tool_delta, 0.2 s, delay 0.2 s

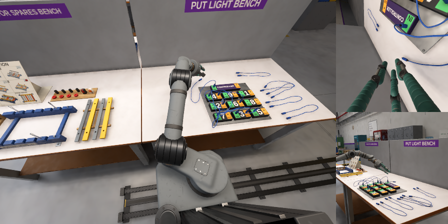R 264 588 798, 59 58 56, 13 61 -78, 29. Base. Head -8 55. Camera 716, 0 82 57, 100 0 0

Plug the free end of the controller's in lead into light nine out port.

R435524535504519472500 B500500500 E499500
